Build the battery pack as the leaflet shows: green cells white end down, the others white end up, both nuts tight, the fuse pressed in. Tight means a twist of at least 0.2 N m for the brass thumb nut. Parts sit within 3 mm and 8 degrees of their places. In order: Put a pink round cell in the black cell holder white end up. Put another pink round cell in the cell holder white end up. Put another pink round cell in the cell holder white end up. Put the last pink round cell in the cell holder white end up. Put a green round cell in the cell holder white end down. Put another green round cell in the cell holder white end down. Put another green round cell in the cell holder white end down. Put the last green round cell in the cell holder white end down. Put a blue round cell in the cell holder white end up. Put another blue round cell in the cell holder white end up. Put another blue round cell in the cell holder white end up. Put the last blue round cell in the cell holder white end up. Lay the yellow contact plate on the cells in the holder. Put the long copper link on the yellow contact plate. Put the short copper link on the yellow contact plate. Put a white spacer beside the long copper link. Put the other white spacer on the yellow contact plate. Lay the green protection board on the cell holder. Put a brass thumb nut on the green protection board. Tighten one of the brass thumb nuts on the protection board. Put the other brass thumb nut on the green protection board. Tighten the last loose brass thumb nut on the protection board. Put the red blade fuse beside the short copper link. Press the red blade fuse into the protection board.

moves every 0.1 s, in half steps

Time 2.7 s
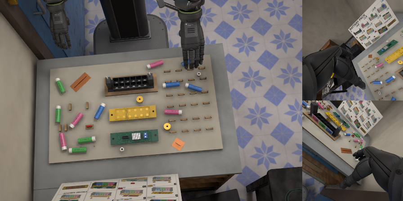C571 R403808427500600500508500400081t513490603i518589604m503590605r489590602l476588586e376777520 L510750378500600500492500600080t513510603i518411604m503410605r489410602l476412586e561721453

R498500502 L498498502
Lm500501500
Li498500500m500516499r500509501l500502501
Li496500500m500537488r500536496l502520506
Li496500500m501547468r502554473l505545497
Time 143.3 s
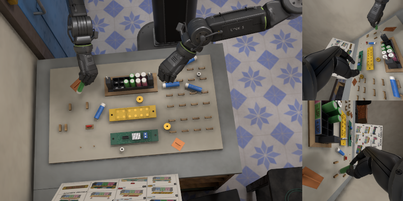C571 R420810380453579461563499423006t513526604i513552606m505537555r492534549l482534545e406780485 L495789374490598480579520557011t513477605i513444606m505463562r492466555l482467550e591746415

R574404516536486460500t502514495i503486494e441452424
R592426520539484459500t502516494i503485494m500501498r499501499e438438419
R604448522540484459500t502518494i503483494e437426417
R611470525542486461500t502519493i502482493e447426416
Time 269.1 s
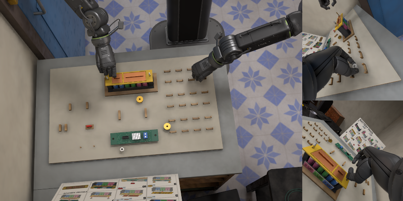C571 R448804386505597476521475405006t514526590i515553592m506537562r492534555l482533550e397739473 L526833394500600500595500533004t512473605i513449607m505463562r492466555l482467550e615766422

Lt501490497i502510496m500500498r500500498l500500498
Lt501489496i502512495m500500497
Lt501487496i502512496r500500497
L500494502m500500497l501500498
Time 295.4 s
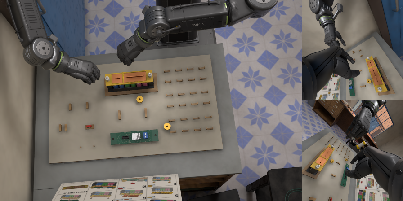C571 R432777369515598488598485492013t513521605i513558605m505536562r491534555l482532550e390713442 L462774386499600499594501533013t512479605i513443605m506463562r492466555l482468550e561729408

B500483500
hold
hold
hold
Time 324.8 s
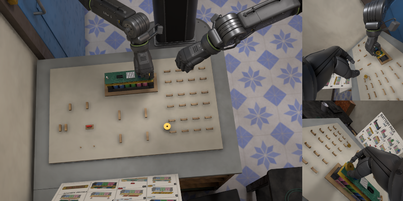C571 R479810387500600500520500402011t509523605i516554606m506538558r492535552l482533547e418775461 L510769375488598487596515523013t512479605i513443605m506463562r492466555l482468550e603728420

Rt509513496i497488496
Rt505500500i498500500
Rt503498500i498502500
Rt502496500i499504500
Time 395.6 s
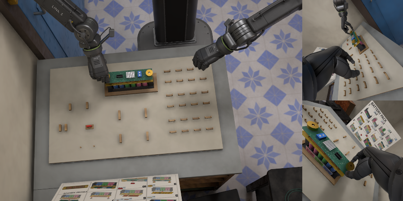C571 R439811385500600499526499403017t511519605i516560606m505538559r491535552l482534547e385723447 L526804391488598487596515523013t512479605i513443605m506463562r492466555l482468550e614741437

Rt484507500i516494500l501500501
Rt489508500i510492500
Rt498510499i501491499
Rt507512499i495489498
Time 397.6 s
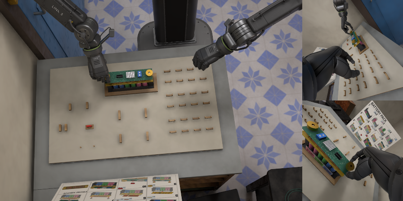C571 R439810385500600499526499403016t507519605i519559606m505538559r491535552l482534548e385723447 L526804391488598487596515523013t512479605i513443605m506463562r492466555l482468550e614741437

Rt486508500i512493500
Rt495509500i505492499
Rt504511499i497490498
Rt509513499i493488497
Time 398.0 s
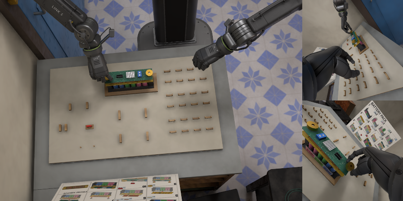C571 R439811385500600499526499403004t499528605i528552605m505538559r491535552l482534548e386723447 L526804391488598487596515523013t512479605i513443605m506463562r492466555l482468550e614741437

Rt510507499
Ri494491497
Rt510506499i494491497
Rt510507498i493491496
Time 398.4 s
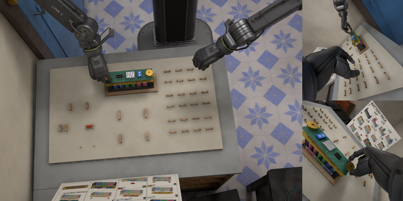C571 R440811385500600499526499403005t503528605i524552606m505538559r491535552l482534548e386723447 L526804391488598487596515523013t512479605i513443605m506463562r492466555l482468550e614741437

Rt511507497i493491496
Rt512508497i493491496
Rt511509497i493490496
Rt510511496i494489496
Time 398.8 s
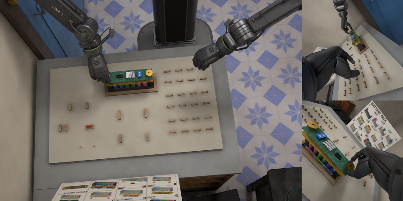C571 R440811385500600499526499403010t509524605i516556606m505538559r491535552l482534548e386723447 L526804391488598487596515523013t512479605i513443605m506463562r492466555l482468550e614741437

Rt509512496
Rt505500500i498500500
Rt503497500i499502500
Rt502495500i499504500
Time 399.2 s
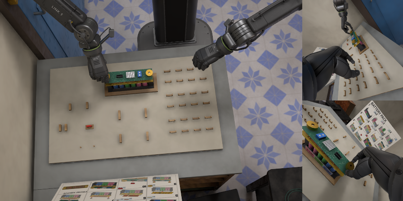C571 R439811385500600499526499403013t514522605i512558606m505538559r491535552l482534548e385723447 L525804391488598487596515523013t512479605i513443605m506463562r492466555l482468550e614741437

Rt498496500i501503500
Rt491499500i508500500
Rt485504500i514496500
Rt484508500i514493500
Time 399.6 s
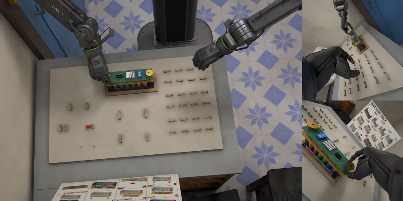C571 R439811385500600499526499403015t504521605i523558606m505538559r491535552l482534548e385723447 L526804391488598487596515523013t512479605i513443605m506463562r492466555l482468550e614741437

Rt491509500i508492500
Rt500510500i500490499
Rt508512499i494488497
Rt510511498i493488496
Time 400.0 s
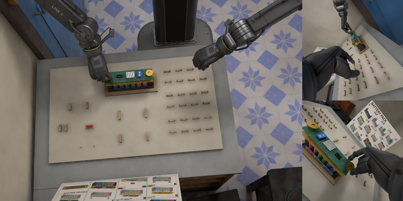C571 R440811385500600499526499403002t500530605i526551606m505538559r491535552l482534548e386723447 L526804391488598487596515523013t512479605i513443605m506463562r492466555l482468550e614741437

Rt510506499i494491497
Rt510505499i494491497
Rt510505499i493491497
Rt511506498i493491496
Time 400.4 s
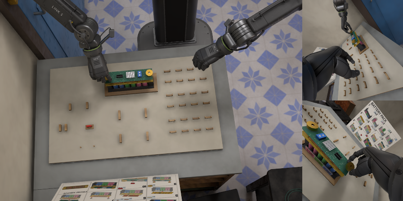C571 R440811384500600499526499403005t504527605i523553606m505538559r491535552l482534548e386723447 L526804391488598487596515523013t512479605i513443605m506463562r492466555l482468550e614741437

Rt511507497i493491496
Rt511509497i493490496
Rt510510496i494489496
Rt509511496
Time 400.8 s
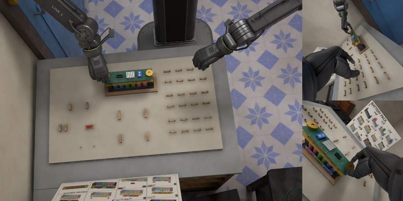C571 R439811385500600499526499403010t511524605i515556606m505538559r491535552l482534548e386723447 L526804391488598487596515523013t512479605i513443605m506463562r492466555l482468550e614741437

hold
Rt503497500i499502500
Rt502495500i499505500
Rt500495500
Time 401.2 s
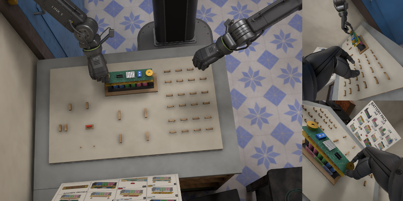C571 R439811385500600499526499403015t516521604i513559606m505538559r491535552l482534548e385723447 L525804391488598487596515523013t512479605i513443605m506463562r492466555l482468550e614741437

Rt494497500i505502500
Rt487501500i512498500
Rt483506500i515494500
Rt488508500i511492500
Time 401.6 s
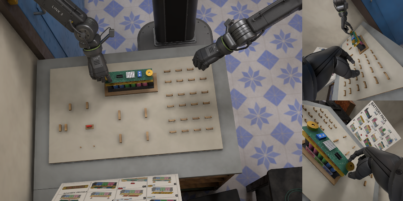C571 R439811385500600499526499403013t501522605i526557606m505538559r491535552l482534548e386723447 L526804391488598487596515523013t512479605i513443605m506463562r492466555l482468550e614741437

R502500502t496509500i503491499
Rt505511500i496489498
Rt510512499i493488497
Rt510507499i494491497
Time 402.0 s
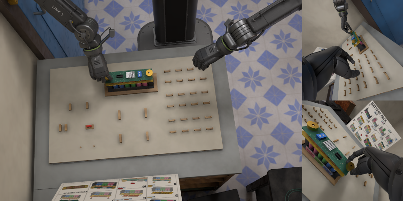C571 R440811385500600499526499403001t501530605i526550606m505538559r491535552l482534548e386724447 L526804391488598487596515523013t512479605i513443605m506463562r492466555l482468550e614741437

Ri494492497
Rt510505499i494492497
Rt510506498i493492496
Rt511507497i493492496
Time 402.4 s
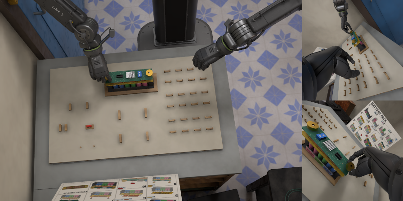C571 R440811385500600499526499403006t504527605i522553606m505538559r491535552l482534548e386724447 L526804391488598487596515523013t512479605i513443605m506463562r492466555l482468550e614741437

Rt512508497i493491496
Rt511509497i494490497
Rt510511497i495489497
hold
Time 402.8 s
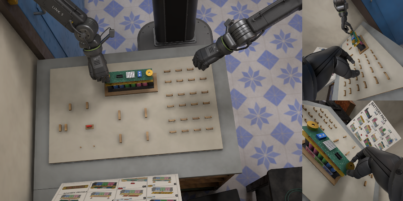C571 R440811385500600499526499403010t511524605i515556606m505538559r491535552l482534548e386724447 L526804391488598487596515523013t512479605i513443605m506463562r492466555l482468550e614741437

Rt504499500i498500500
Rt503496500i499503500
Rt501495500i499504500
Rt496496499i502503499
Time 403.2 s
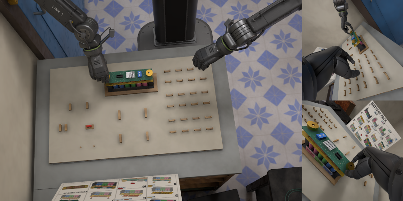C571 R440811385500600499526499403015t516521605i512559606m505538559r491535552l482534548e386724447 L526804391488598487596515523013t512479605i513443605m506463562r492466555l482468550e614741437

Rt489499499i509500499
Rt484504500i514495500
Rt485507500i514493500
Rt493509500i507492500
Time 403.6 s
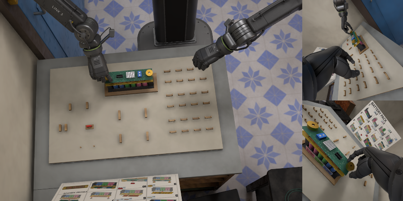C571 R440811385500600499526499403011t498523605i527555606m505538559r491535552l482534548e386724447 L526804391488598487596515523013t512479605i513443605m506463562r492466555l482468550e614741437

Rt502511499i499490498
Rt509512499i494488497
Rt511508500i493490498
hold
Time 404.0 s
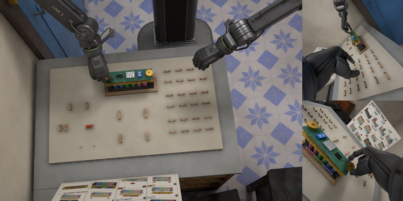C571 R440811385500600499526499403003t501529605i526551606m505538559r491535552l482534548e386724447 L526804391488598487596515523013t512479605i513443605m506463562r492466555l482468550e614741437

Rt510506499i494491497
Rt510507498i493491496
Rt511507498i493491496
Rt512508497i493491496
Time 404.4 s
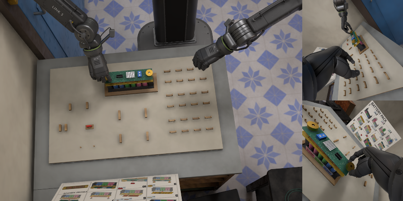C571 R440811385500600499526499403006t504527605i522553606m505538559r491535552l482534548e386724447 L526804391488598487596515523013t512479605i513443605m506463562r492466555l482468550e614741437

Rt512509497i493490496
Rt512510496i494489496
Rt510512496
Rt505500500i497499500
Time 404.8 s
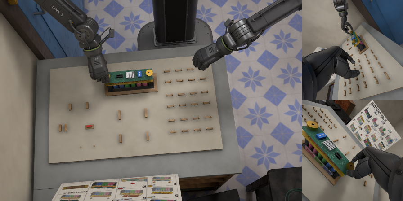C571 R439811385500600499526499403011t512523605i513556606m505538559r491535552l482534548e386724447 L526804391488598487596515523013t512479605i513443605m506463562r492466555l482468550e614741437

Rt503498500i498502500
Rt502495500i499504500
Rt500496499i501503499
Rt493498500i507501500
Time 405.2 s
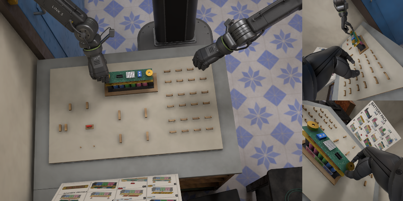C571 R440811385500600499526499403017t515519604i513560605m505538559r491535552l482534548e386724447 L526804391488598487596515523013t512479605i513443605m506463562r492466555l482468550e614741437

Rt486503500i513497500
Rt484507500i515493500
Rt489509500i509492500
Rt498510500i502491499
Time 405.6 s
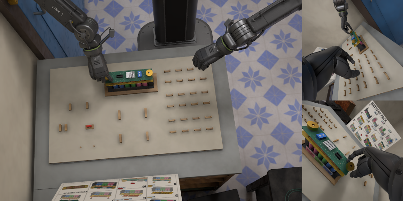C571 R440811385500600499526499403008t498525605i528553606m505538559r491535552l482534548e386724447 L526804391488598487596515523013t512479605i513443605m506463562r492466555l482468550e614741437

Rt507512499i495489497
Rt510512498i493488496
Rt510506499i494491497
Ri494492497
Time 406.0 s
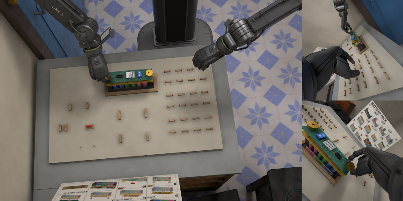C571 R440811385500600499526499403001t501530604i526551605m505538559r491535552l482534548e386724447 L526804391488598487596515523013t512479605i513443605m506463562r492466555l482468550e614741437

Rt510505499i493492497
Rt511506498
Rt511507497i493491496
Rt511508497i493490496
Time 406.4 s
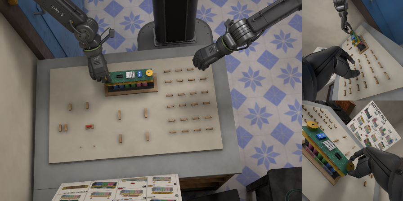C571 R440811385500600499526499403008t506526604i520554606m505538559r491535552l482534548e386724447 L526804391488598487596515523013t512479605i513443605m506463562r492466555l482468550e614741437

Rt511510497i493490496
hold
Rt507512497i498488497
Rt503498500i498501500
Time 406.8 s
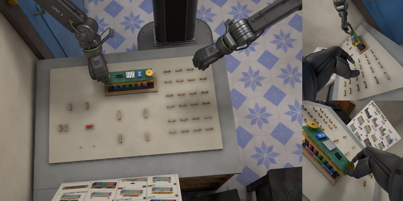C571 R439811385500600499526499403010t513524605i513556605m505538559r491535552l482534548e386724447 L525804391488598487596515523013t512479605i513443605m506463562r492466555l482468550e614741437

R502498502t502495500i499504500
Rt501494500i499504500
Rt495496500i504503500
Rt488500500i511499500
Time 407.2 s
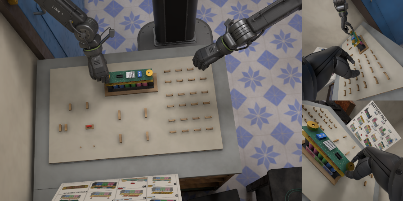C571 R440811385500600499526499403018t513519605i514560606m505538559r491535552l482534548e386724447 L526804391488598487596515523013t512479605i513443605m506463562r492466555l482468550e614741437

Rt484506500i515494500
Rt486508500i512493500
Rt495509499i505492499
Rt504511499i497490498
